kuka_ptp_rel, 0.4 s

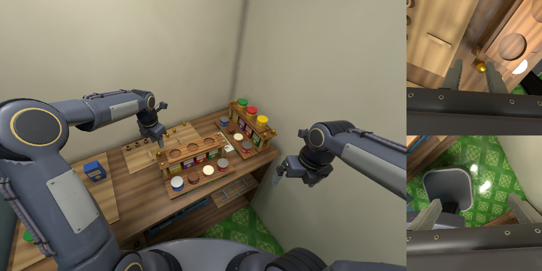R joints -22 -7 -23 120 -25 68 8, 309 -289 233, 0 0 -100, 0 -100 0, 110. L joints -3 30 4 88 -23 63 -20, 515 206 190, 5 -3 -100, -59 -81 -1, 38. Torso joints 532. Base. Head 1 46. Camera 51 0 726, 69 1 -73, 1 -100 0

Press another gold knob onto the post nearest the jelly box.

R: PTP_REL {A1 0.00, A2 -0.19, A3 0.03, A4 0.12, A5 -0.06, A6 0.03, A7 0.04}
L: PTP_REL {A1 2.75, A2 12.69, A3 -1.33, A4 -13.13, A5 1.21, A6 -5.96, A7 1.58}
